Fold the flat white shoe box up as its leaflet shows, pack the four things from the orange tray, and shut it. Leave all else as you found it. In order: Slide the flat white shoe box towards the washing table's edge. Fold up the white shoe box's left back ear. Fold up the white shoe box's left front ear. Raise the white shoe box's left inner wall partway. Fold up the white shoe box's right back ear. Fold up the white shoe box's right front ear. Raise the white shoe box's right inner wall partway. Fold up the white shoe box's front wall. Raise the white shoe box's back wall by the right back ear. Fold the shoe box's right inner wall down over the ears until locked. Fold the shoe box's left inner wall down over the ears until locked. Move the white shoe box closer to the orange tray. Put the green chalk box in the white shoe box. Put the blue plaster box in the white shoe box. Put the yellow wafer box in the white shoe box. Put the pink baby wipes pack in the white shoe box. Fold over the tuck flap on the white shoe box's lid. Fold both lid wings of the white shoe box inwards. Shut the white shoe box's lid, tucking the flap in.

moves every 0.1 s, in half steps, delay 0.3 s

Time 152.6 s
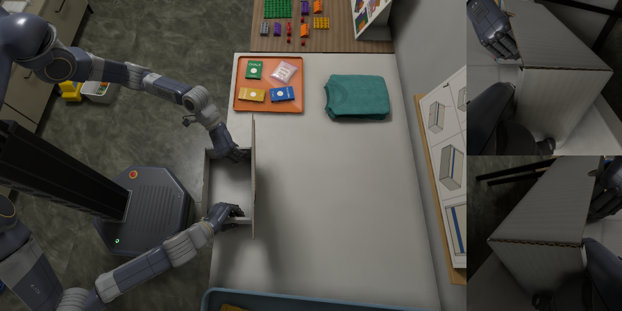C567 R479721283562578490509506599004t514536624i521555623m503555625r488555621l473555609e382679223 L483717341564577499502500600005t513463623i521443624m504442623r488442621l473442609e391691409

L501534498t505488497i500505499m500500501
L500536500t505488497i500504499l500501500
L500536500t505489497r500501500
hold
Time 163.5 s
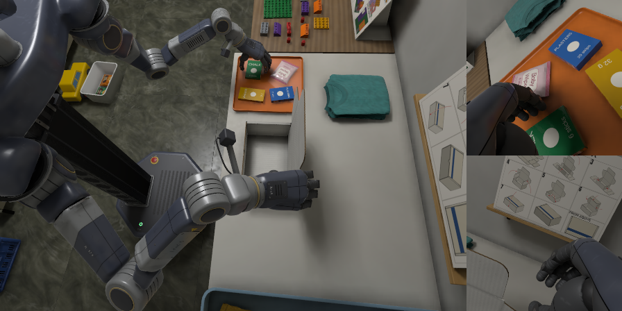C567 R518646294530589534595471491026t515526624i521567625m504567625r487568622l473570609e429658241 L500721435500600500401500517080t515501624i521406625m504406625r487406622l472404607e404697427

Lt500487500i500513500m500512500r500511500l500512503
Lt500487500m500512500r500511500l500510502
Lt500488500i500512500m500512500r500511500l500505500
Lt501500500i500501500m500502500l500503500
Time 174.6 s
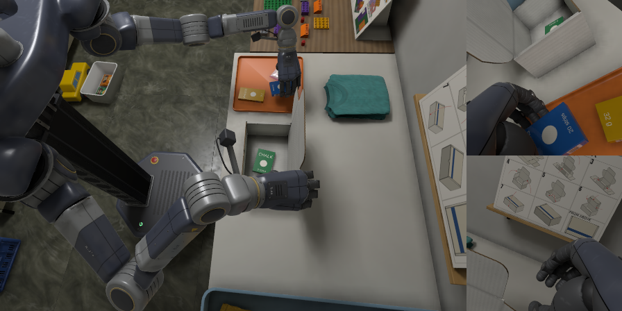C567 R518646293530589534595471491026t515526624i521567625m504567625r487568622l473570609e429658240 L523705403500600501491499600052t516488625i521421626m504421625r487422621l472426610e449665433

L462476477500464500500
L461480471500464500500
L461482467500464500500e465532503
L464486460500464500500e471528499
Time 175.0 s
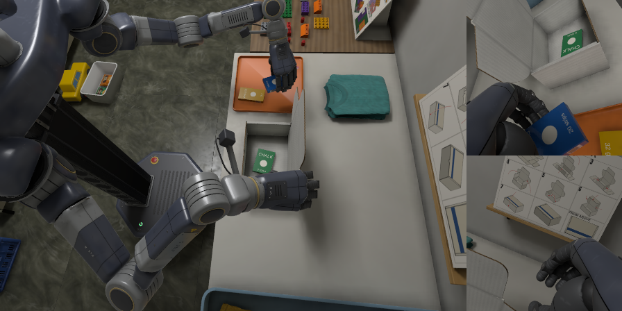C567 R518646293530589534595471491026t515526624i521567625m504567625r487568622l473570609e429658240 L517696399500600501468499595052t516488624i521421626m504421625r487422621l472426610e440673436

L469488451500464500500
L472490435499464502500
L475490416498464499500t499477496
L482494402500466500500
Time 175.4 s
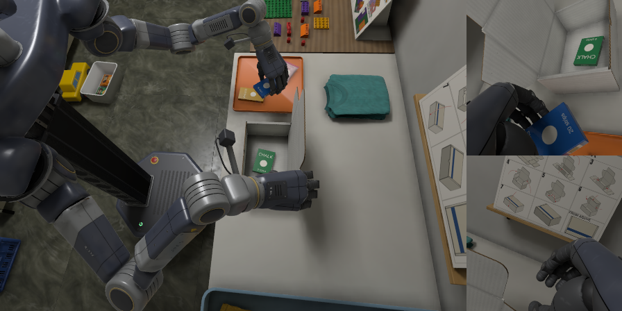C567 R518646293530589534595471491026t515526624i521567625m504567625r487568622l473570609e429658240 L509693391500600501444499583052t516488624i521421626m504421625r487422621l472426610e433680435

L490498396500468500500
L493502394500470500500
L495502394500470500500
L496502397500468500500e541486445
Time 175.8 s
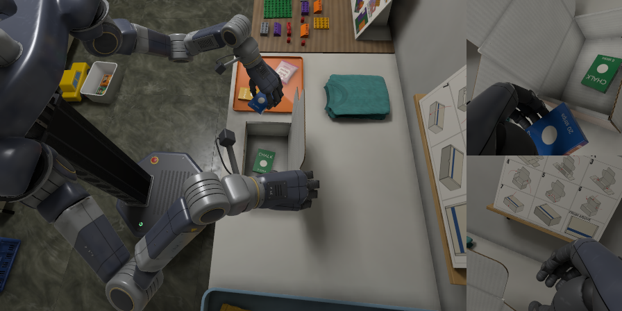C567 R518646293530589534595471491026t515526624i521567625m504567625r487568622l473570609e429658240 L505691372500600501424499565052t515488624i521421625m504421625r487421621l472426610e436683427

L496502397498468499500e542482438
L496500397499470497500e542480429
L495500403499472497500e537478427
L497500440498482499500
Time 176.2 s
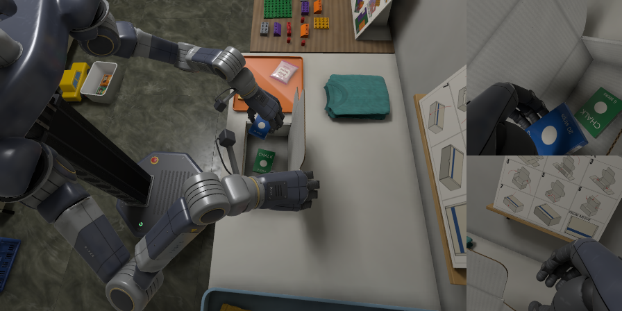C567 R518646293530589534595471491026t515526624i521567625m504567625r487568622l473570609e429658240 L504692346500600501410499543052t515488624i521421625m504421625r487421621l472426610e445680414

L496500480
hold
hold
hold
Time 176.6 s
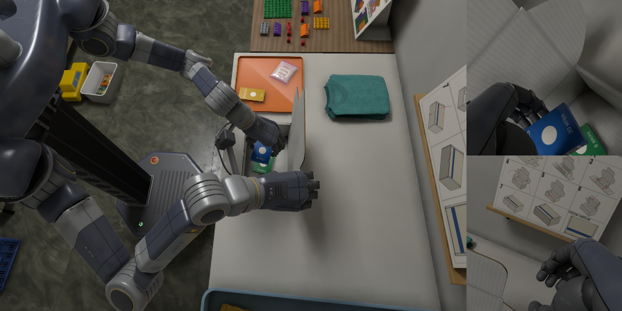C567 R518646293530589534595471491026t515526624i521567625m504567625r487568622l473570609e429658240 L504692332500600501405500530052t515488624i521421625m504421625r487421621l472426610e450677404

hold
L501540503
L504584504
L504600504
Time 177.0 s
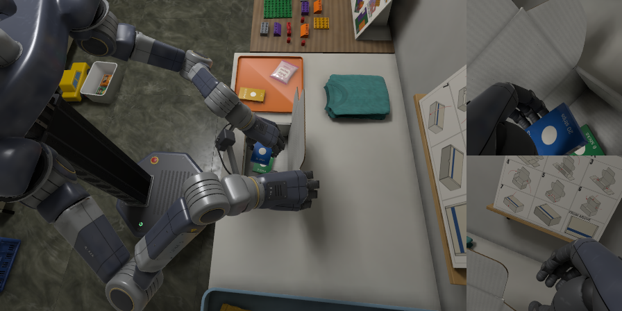C567 R518646293530589534595471491026t515526624i521567625m504567625r487568622l473570609e429658240 L504692332500600500405500530052t515488624i521421625m504421625r487421621l472426610e450678404

L503594504
L501572503e477520506
L499548502t500483498i499509499m501506499r500502500
L499522502t500494500i500503500m500502500r500501500
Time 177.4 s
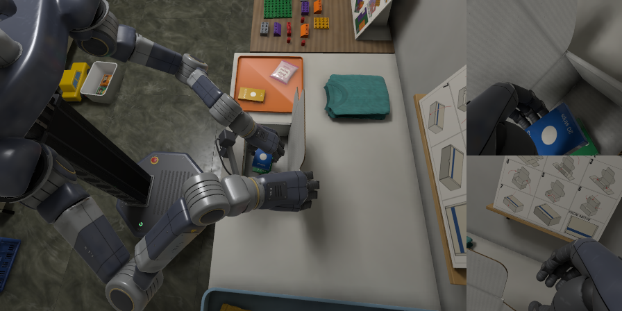C567 R518646293530589534595471491026t515526624i521567625m504567625r487568622l473570609e429658240 L505710332500600500405500530052t515488624i521421625m504421625r487421621l472426610e442686405

L497506501t500501500i500499500m500499500r500499500l500499500
Lt500502500i500498500m500498500r500498500l500497500
Lt500502500i500497500m500496500r500496500l500496500
Lt500503500i500496500m500496500r500495500l500495500
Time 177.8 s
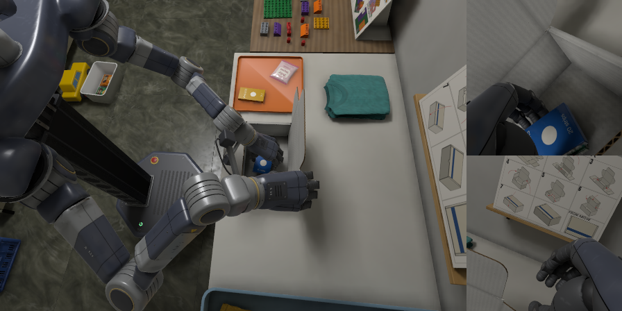C567 R518646293530589534595471491026t515526624i521567625m504567625r487568622l473570609e429658240 L505719333500600500405500530053t515489625i521421626m504421625r487421621l472426610e440687406

Lt500506500i500493500m500493500r500492500l500487499
Lt500504500
Lt500502500
hold
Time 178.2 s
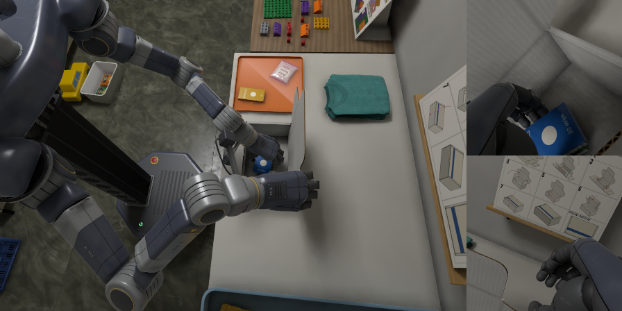C567 R518646293530589534595471491026t515526624i521567625m504567625r487568622l473570609e429658240 L505719333500600500405500530061t515492625i521417626m504417625r487416621l472421610e440687406

L499492502l500499500
L497454501
L496412500
L495392502
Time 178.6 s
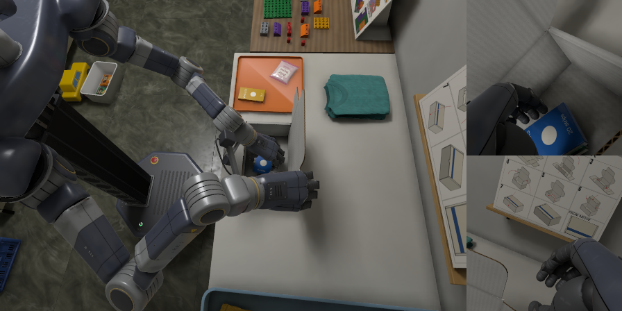C567 R518646293530589534595471491026t515526624i521567625m504567625r487568622l473570609e429658240 L505719333500600500405500530069t515496625i521412626m504412625r487411621l472410609e440687406

L496396509502502501500t500502500i500498500m500497500r500498500l500498500e544456497
L495418536502510501500
L498444566500520500500i500498500m500498500
L499472591500528500500
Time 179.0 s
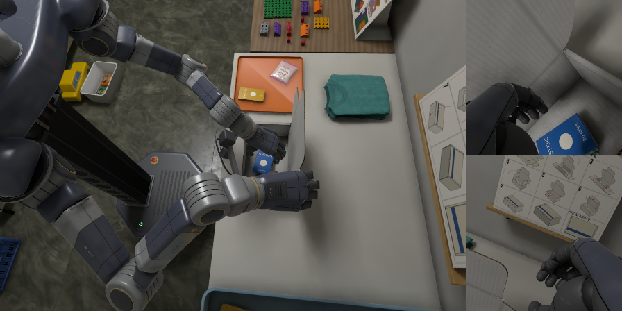C567 R518646293530589534595471491026t515526624i521567625m504567625r487568622l473570609e429658240 L504700333500600500405500530069t515496625i521412626m504412625r487411621l472410609e447680405

L499492605499532502500l500498499
L500500607499532502500
L502500608500532500500e461506563
L502500608500534500500
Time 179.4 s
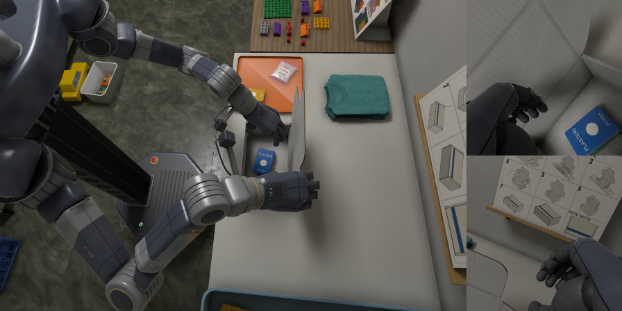C567 R518646293530589534595471491026t515526624i521567625m504567625r487568622l473570609e429658240 L504690351500600500413500548073t515497625i521410626m504409625r487409621l473410609e443681417

L500502607502534501500
L495504603502534501500
L493502595500536500500
L490502573500538500500
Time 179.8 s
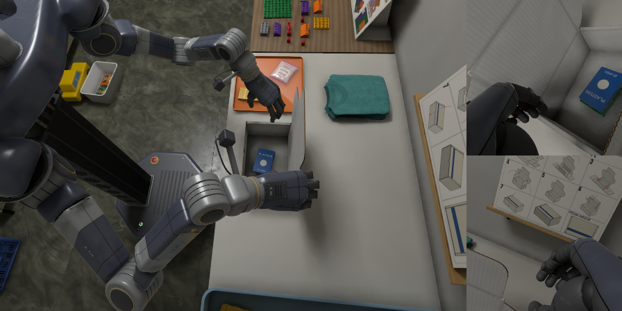C567 R518646293530589534595471491026t515526624i521567625m504567625r487568622l473570609e429658240 L505690372500600500425500566073t515497625i521410626m504409625r487409621l473411609e435682430

L492502552500538500500
L490504538502536501500
L488504532502536501500
L486504529500538500500
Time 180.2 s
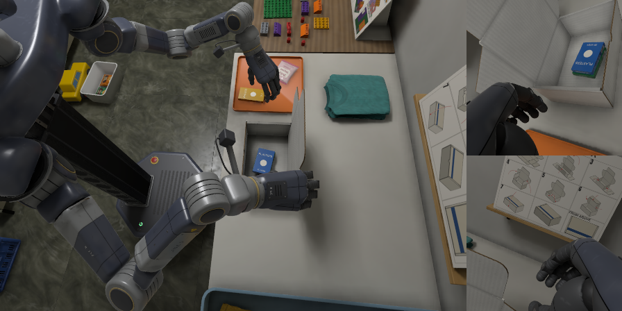C567 R518646293530589534595471491026t515526624i521567625m504567625r487568622l473570609e429658240 L503691390501600500446500584073t515497625i521410626m504409625r487409621l473411609e431681436

L485504526500538500500e510478516
L486504524502536501500
L486506520502536501500
L487508516499536502500
